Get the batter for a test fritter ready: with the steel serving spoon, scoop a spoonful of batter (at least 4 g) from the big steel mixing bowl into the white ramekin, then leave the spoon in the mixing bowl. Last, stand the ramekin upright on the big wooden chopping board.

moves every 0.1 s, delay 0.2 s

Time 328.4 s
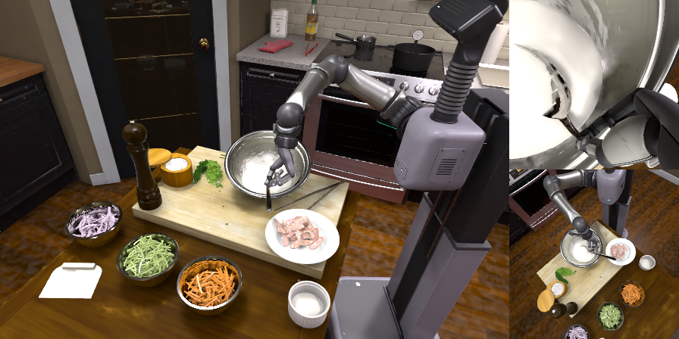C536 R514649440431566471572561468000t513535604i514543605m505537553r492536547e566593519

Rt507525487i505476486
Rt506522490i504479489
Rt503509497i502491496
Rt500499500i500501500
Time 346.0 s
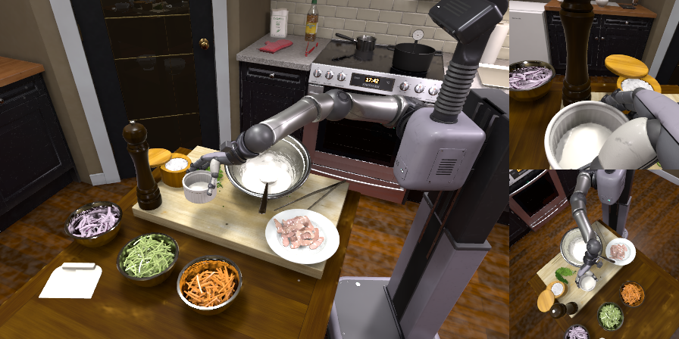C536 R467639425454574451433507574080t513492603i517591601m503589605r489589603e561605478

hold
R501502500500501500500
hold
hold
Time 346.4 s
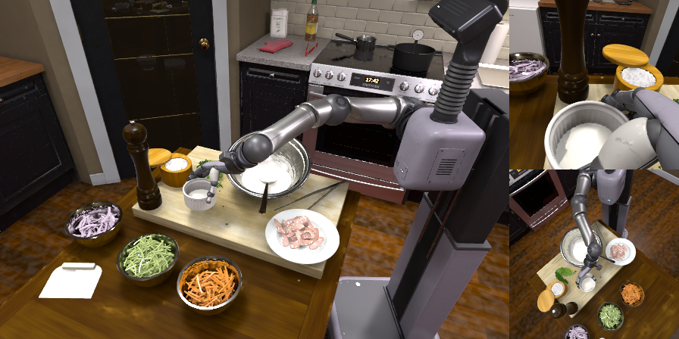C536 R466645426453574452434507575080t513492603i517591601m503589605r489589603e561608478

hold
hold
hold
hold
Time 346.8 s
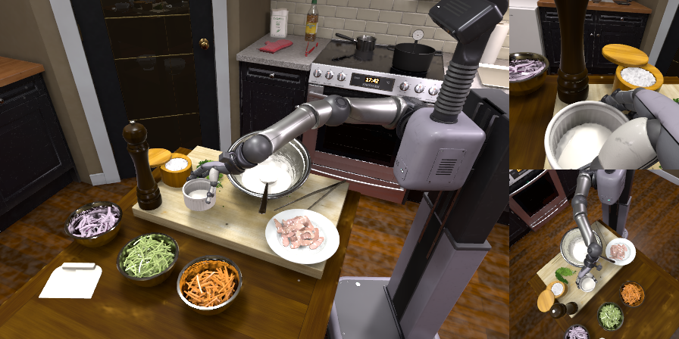C536 R466645426453574452435507575080t513492603i517591601m503589605r489589603e561609477

R502498499
hold
hold
R502503500
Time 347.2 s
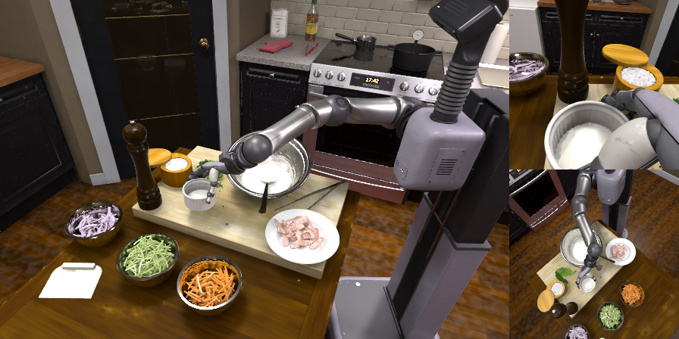C536 R466645426453574452435507575080t513492603i517591601m503589605r489589603e561609477

R502508500
R502514500
R501517500
R501517500
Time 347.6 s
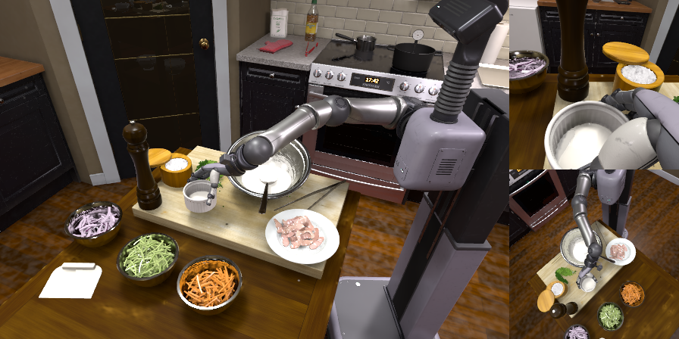C536 R466648425453574452435507575080t513492603i517591601m503589605r489589603e561610477

R501516500
R502511500
R502508500
R502505500
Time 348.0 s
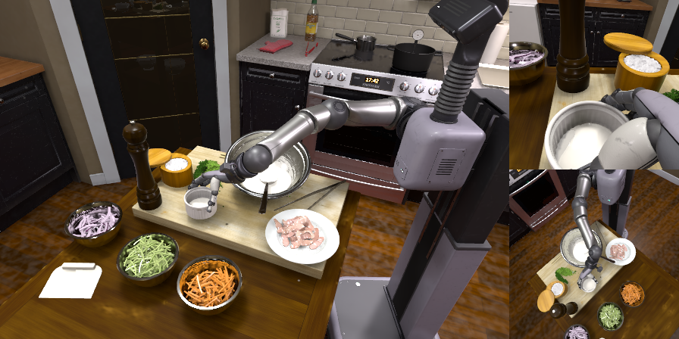C536 R466653426453574452435507575080t513492603i517591601m503589605r489589603e560612477

R501503500
hold
hold
hold
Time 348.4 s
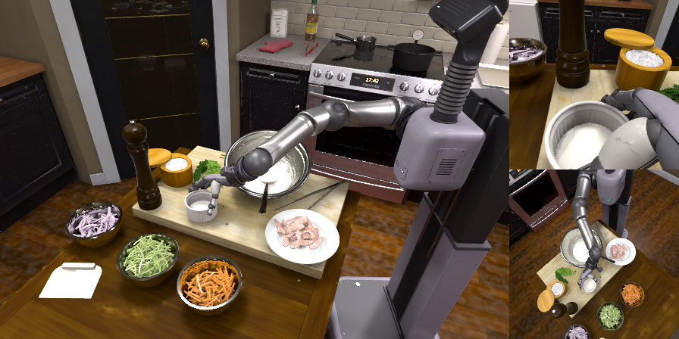C536 R466656426453574452435507575080t513492603i517591601m503589605r489589603e560613477

hold
hold
R501499500
R501500500
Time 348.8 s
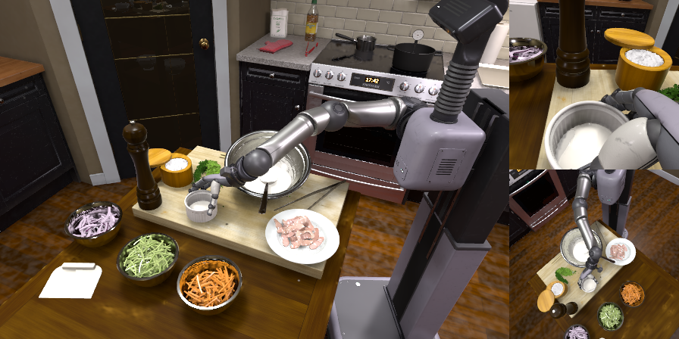C536 R466656425453574452435507575080t513492603i517591601m503589605r489589603e560613477

hold
hold
hold
R502499500
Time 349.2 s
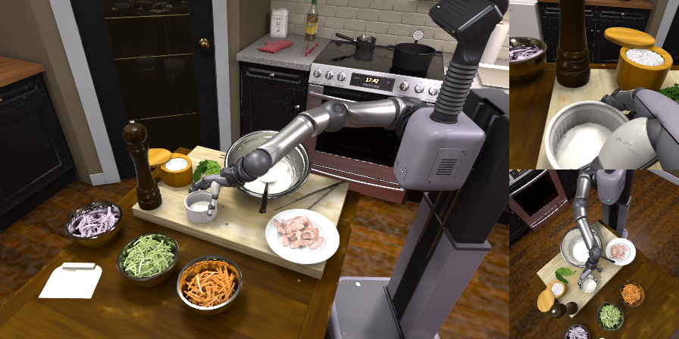C536 R466656425453574452435507575080t513492603i517591601m503589605r489589603e560613477

R502500500
hold
hold
hold
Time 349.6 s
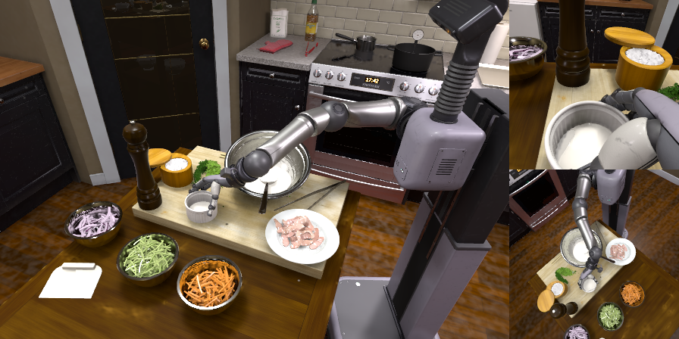C536 R466656425453574452435507575080t513492603i517591601m503589605r489589603e560613477

R501499500t498510502i501497501m501488502r500495501
Rt499503501i500499501m500496501r500498500
Rt500499500i500501500m500501500r500501500
Rt500499500i500503498m500503498r500503499
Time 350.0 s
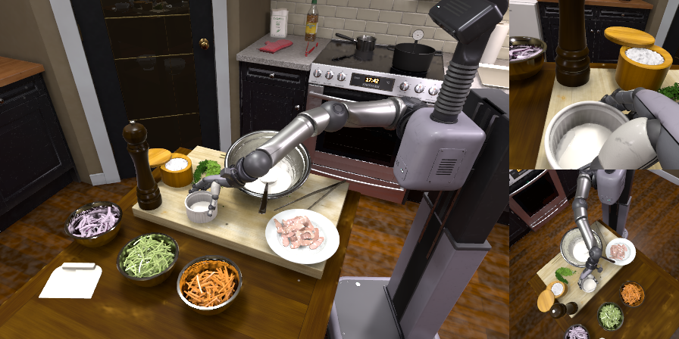C536 R466657426453574452435507576080t512491603i518591601m503589606r489589603e560613477

Rt500499500i500504497m500504498r500504498
Rt500498499i500505496m500504497r500505497
Rt500489495i500513492m500511493r500512492
Rt498481488i500513492m500516488r501514490
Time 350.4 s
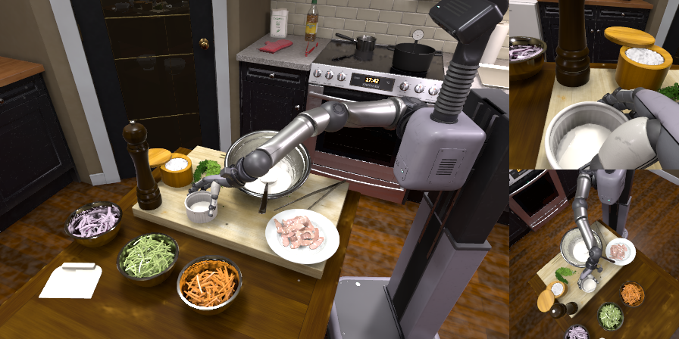C536 R466656426453574452435507575080t512488603i518594600m503592604r489592602e560614477

Rt499482487i500511493m500514489r500515489
Rt499490491i500506496m500510493r500510492
Rt501495494
Ri500502499m500502499
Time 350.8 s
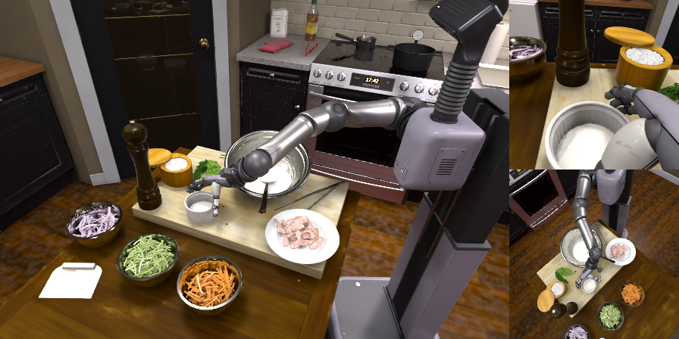C536 R466656426453574452435507575080t511472593i518607591m503608593r490608591e560614477

hold
hold
hold
hold
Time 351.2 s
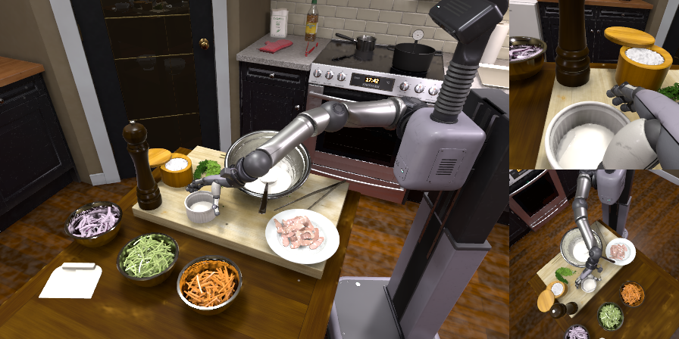C536 R466657426453574452435507575080t512469589i518610590m503611591r489611588e560614477

hold
R501498500
R501495500
R501486500
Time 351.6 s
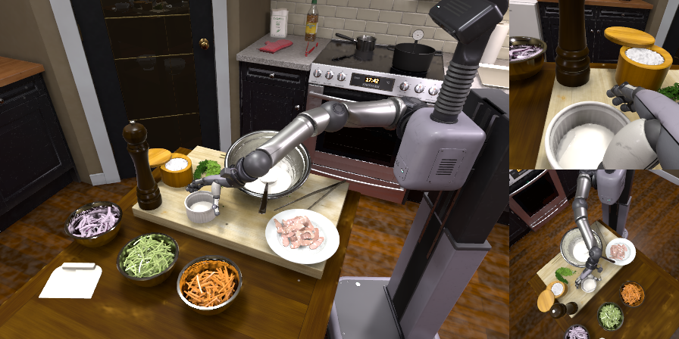C536 R466657426453574452435507575080t512469589i518610590m503611591r489611588e560614477

R501476501
R502465502
R505458503
R510451505
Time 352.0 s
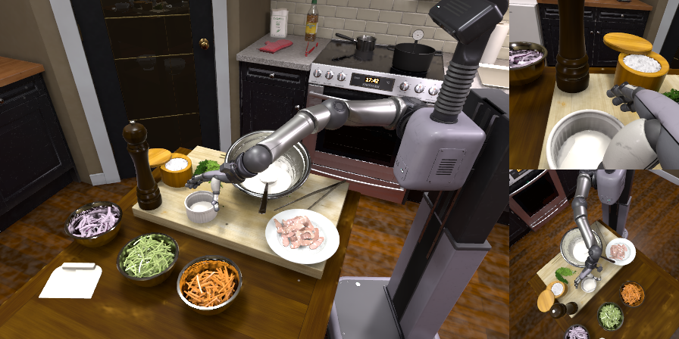C536 R466652426453574452435507576080t512469589i518610590m503611591r489611588e560612477

R516446506
R520442507
R522443507
R519453506
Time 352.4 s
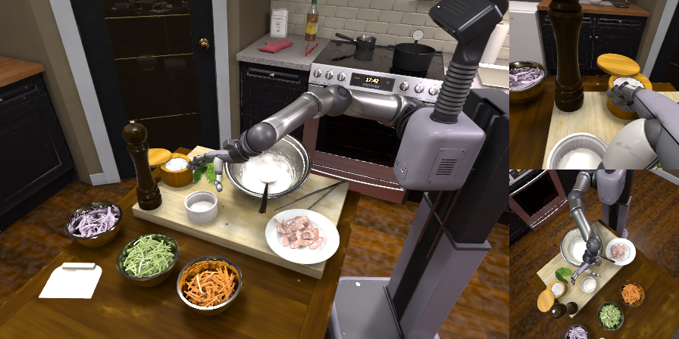C536 R470635428453574452435507576080t512469589i518610590m503611591r489611588e561603481

R514467504
R508482502
hold
hold
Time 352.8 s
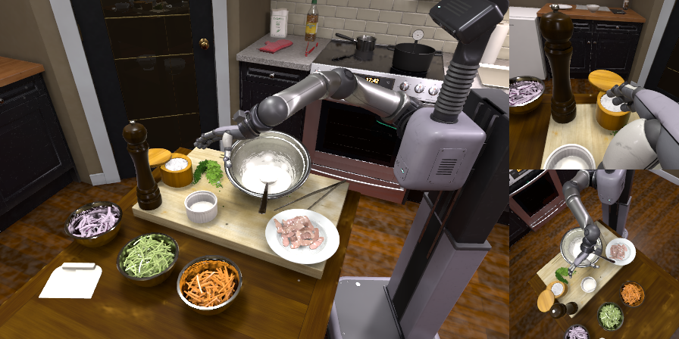C536 R476620430453574452435507575080t512469589i518610590m503611591r489611588e564591487

hold
hold
hold
R500500499
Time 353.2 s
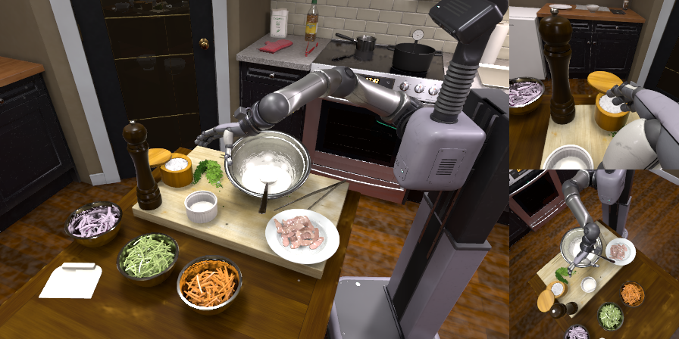C536 R476619430453574452435507575080t512469589i518610590m503611591r489611588e564591487

hold
hold
hold
hold
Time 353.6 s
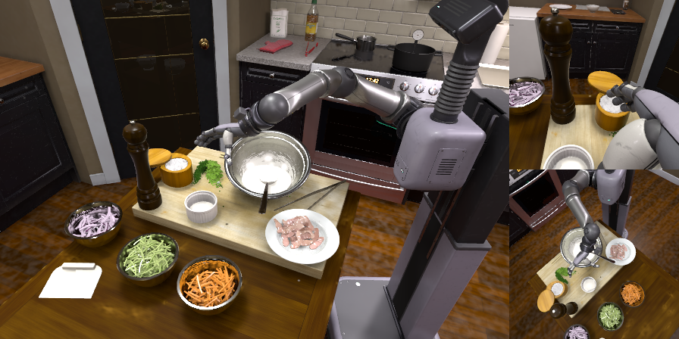C536 R475619430453574452435507575080t512469589i518610590m503611591r489611588e564591487

hold
hold
hold
hold
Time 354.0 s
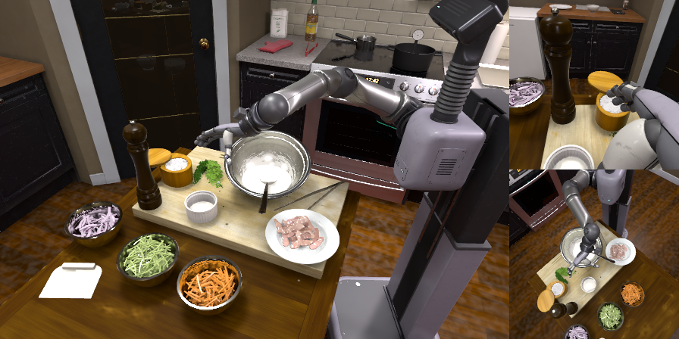C536 R475619430453574452435507575080t512469589i518610590m503611591r489611588e564591487

hold
hold
hold
hold
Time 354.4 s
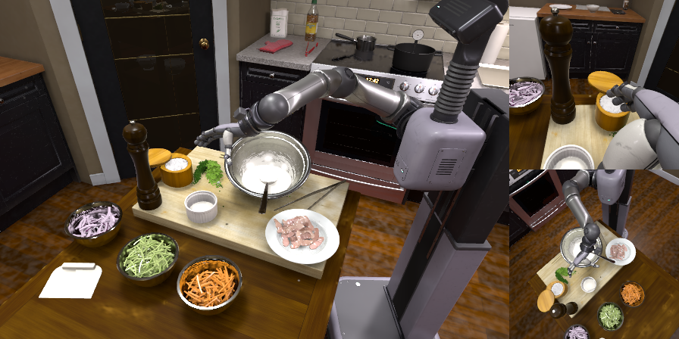C536 R475619430453574452435507575080t512469589i518610590m503611591r489611588e564591487

hold
hold
hold
hold
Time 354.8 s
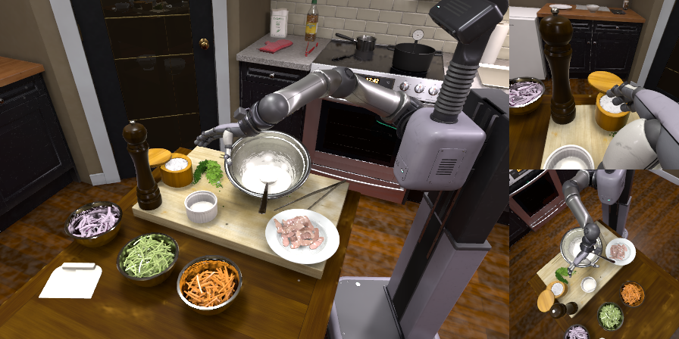C536 R475619430453574452435507575080t512469589i518610590m503611591r489611588e564591487

hold
hold
hold
hold
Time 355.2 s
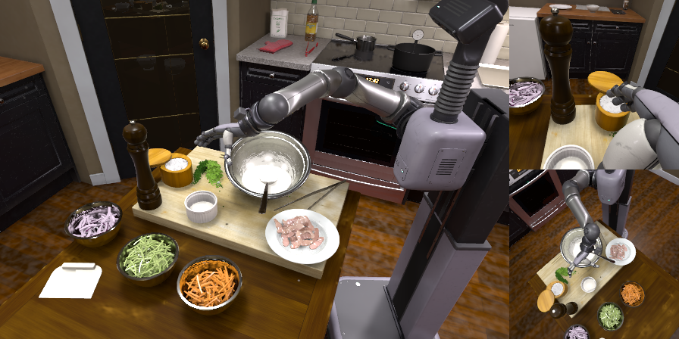C536 R475619430453574452435507575080t512469589i518610590m503611591r489611588e564591487

done
